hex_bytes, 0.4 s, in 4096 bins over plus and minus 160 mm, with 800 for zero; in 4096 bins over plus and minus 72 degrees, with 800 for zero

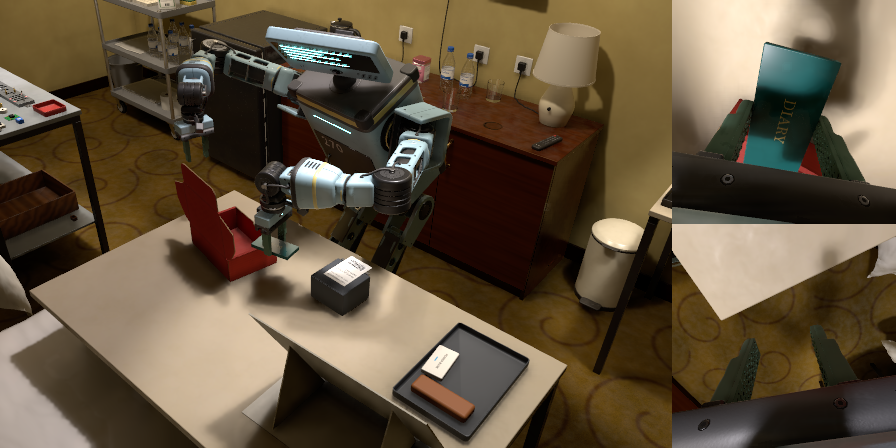R -422 927 1763, -1 100 0, -80 -1 -60, 50. L -142 989 1369, 0 100 1, -49 1 -87, 57. Base. Camera 1109, 1 56 83, 100 -3 0

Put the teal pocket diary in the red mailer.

8008008008008008008C625F6A284280B8059A7916800800800
